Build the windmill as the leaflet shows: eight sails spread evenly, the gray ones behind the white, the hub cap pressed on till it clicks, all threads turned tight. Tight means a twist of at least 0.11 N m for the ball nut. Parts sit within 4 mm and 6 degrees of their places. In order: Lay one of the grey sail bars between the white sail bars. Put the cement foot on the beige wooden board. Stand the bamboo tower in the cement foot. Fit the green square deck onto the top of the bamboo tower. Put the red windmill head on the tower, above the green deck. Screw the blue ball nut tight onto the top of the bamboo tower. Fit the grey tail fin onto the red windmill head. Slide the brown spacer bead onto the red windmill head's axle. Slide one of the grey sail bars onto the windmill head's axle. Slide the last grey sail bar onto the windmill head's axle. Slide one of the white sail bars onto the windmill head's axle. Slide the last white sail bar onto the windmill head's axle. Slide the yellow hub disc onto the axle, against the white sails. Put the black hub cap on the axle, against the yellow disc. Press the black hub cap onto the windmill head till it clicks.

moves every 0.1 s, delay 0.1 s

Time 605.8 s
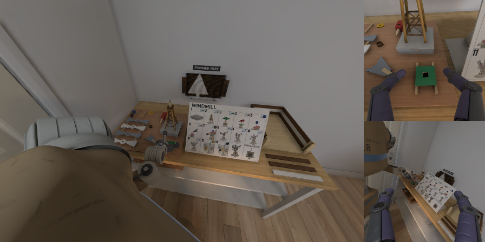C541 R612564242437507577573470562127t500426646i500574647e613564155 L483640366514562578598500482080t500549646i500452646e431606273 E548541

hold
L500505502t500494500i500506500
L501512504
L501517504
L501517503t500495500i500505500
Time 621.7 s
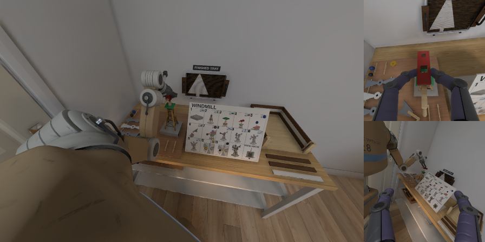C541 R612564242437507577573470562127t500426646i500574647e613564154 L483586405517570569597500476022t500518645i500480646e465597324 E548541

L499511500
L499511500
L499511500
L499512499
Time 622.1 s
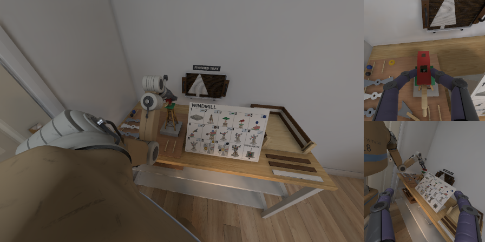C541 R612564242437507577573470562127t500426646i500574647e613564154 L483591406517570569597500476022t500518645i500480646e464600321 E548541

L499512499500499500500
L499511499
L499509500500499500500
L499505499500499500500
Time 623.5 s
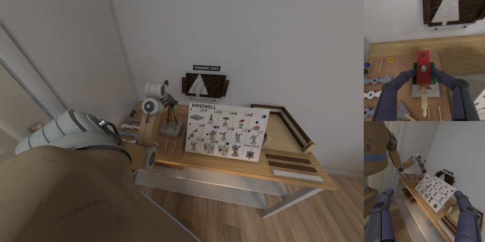C541 R612564242437507577573470562127t500426646i500574647e613564154 L483596405515571569598501478034t500525646i500474646e462602318 E548541

Lt500502500
L498498499
L497493494
L496487488
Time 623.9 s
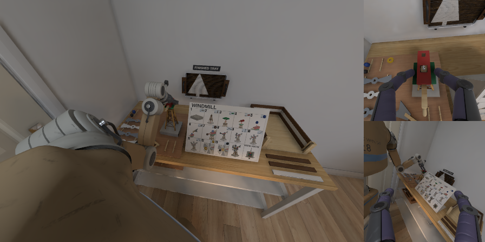C541 R612564242437507577573470562127t500426646i500574647e613564154 L483596405515571569598501478041t500529646i500472646e462602318 E548541

L490481483
L483479483
L470484491
L459492502
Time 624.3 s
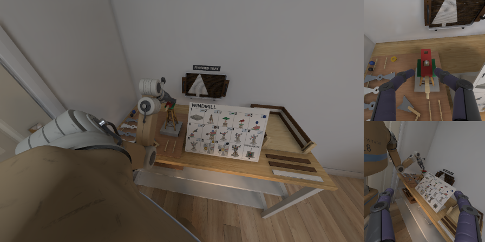C541 R612564242437507577573470562127t500426646i500574647e613564154 L478588399515570569598501478040t500529646i500472646e463601318 E548541

L456497508
L459499509
L467499508
L476499506
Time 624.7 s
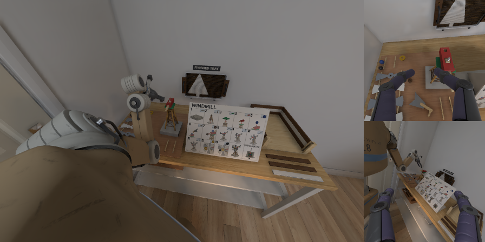C541 R612564242437507577573470562127t500426646i500574647e613564154 L461588402516570569597500478040t500529646i500472646e467598322 E548541

L487499503
hold
hold
hold
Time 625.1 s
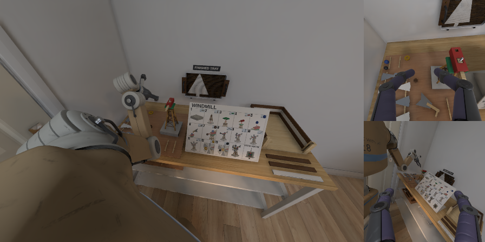C541 R612564242437507577573470562127t500426646i500574647e613564154 L457588403515571569598500478040t500529646i500472646e466598323 E548541

B499503498
B497510491
B494521481
B491532470
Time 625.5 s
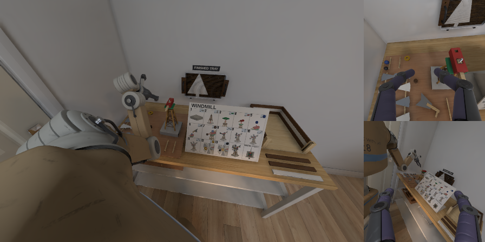C541 R612564242437507577573470562127t500426646i500574647e610565154 L457587403515571569598501478040t500529646i500472646e465598325 E548541

B488543461
B486551455
B485557450
L499499500 B484559446
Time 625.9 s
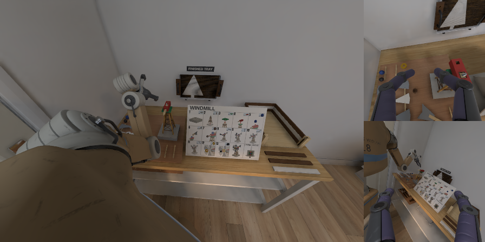C541 R612564242437507577573470562127t500426646i500574647e608565154 L457588403515571569598501478040t500529646i500472646e465598326 E548541

B484561445
B484558448
B485555451
B487547457
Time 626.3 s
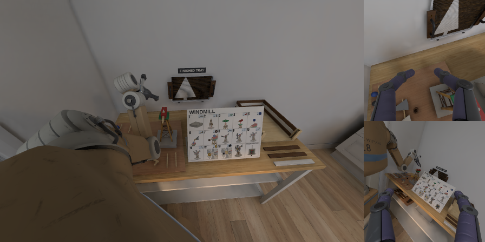C541 R613564242437507577573470562127t500426646i500574647e609564154 L457588403515571569598501478040t500529646i500472646e465598325 E548541

B490539465
B492529474
B494519483
hold
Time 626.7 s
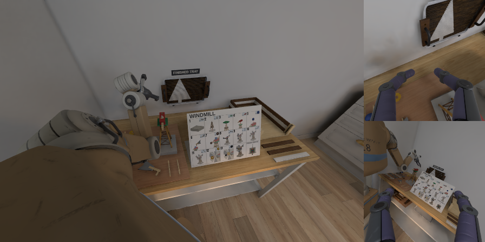C541 R613564242437507577573470562127t500426646i500574647e613564153 L458588403515571569598500478040t500529646i500472646e466598323 E548541

hold
hold
hold
hold
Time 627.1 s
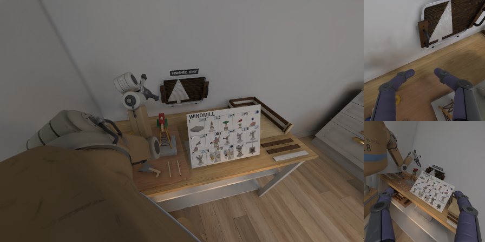C541 R612564242437507577573470562127t500426646i500574647e612564154 L457587403515571569598501478040t500529646i500472646e466598324 E548541

hold
hold
hold
L491505496501501502500t500502500i500498500
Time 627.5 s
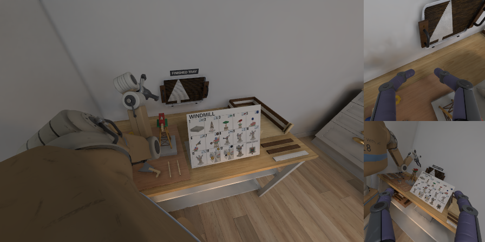C541 R612564242437507577573470562127t500426646i500574647e613564154 L457588403515571569598501478040t500529646i500472646e466598323 E548541

L480512493503503505500
L468520490503504508500
L460527487503505510500
L453532484501505511500
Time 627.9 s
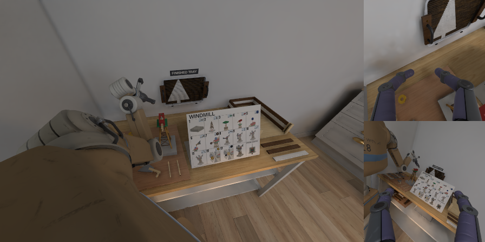C541 R612564242437507577573470562127t500426646i500574647e613564154 L448594400513569571596509474044t500531646i500470646e470599319 E548541

L450534482500504511500
L447535482497503511500
L447534483495503510500
L446531484493502510500
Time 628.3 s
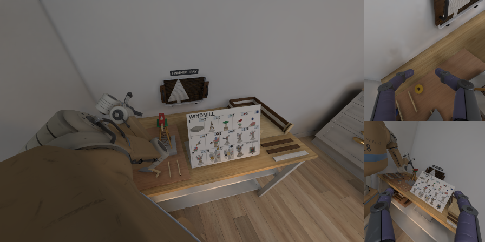C541 R612564242437507577573470562127t500426646i500574647e613564154 L427609393507571570592523467044t500531646i500470646e472598321 E548541

L445528484491502509500
L443526485487502509500
L443523487484502508500
L444520489480502506500
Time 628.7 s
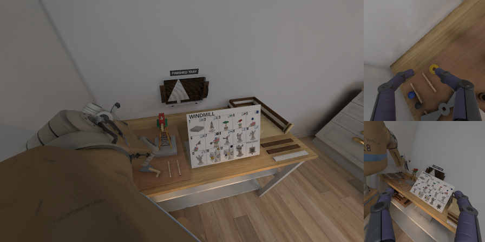C541 R612564242437507577573470562127t500426646i500574647e613564154 L405621387500582558587528460044t500531646i500470646e454600322 E548541

L448517491476502504500
L458514495473502503500
L469512498472501501500
L482510499475501499500
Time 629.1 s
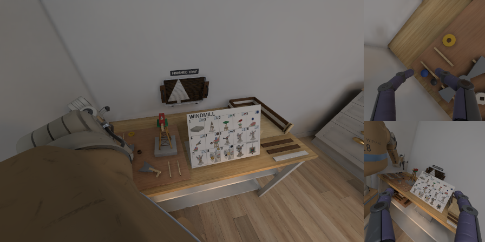C541 R613563242437507577573470562127t500426646i500574647e613564154 L385629383497597526584516448044t500531646i500470646e429592323 E548541

L491510499479501497500
L496513499487501498500
L499514499495500499500
L501509499
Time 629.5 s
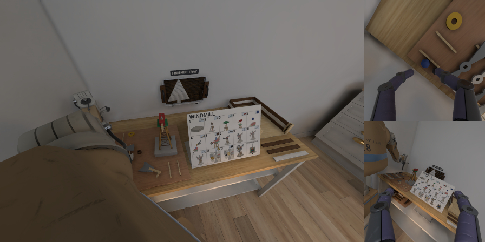C541 R613564242437507577573470562127t500426646i500574647e613564154 L381635382500600500584500445044t500531646i500470646e421583329 E548541

L501503499
hold
hold
hold
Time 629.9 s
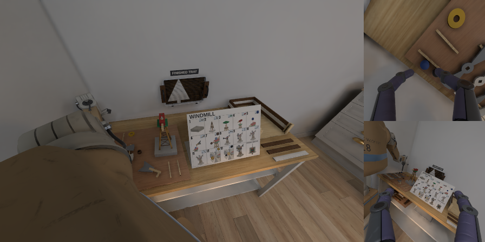C541 R613564242437507577573470562127t500426646i500574647e613564154 L381637383500600500584500446044t500531646i500470646e422583329 E548541

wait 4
L500505498
L500513497
L500518496
L499518496
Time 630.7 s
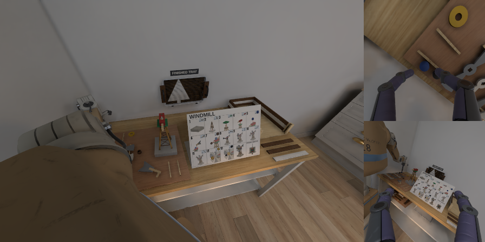C541 R613564242437507577573470562127t500426646i500574647e613564154 L382642382500600500584500446044t500531646i500470646e422584328 E548541

L499516497
L500512498
L500506499
L500501499
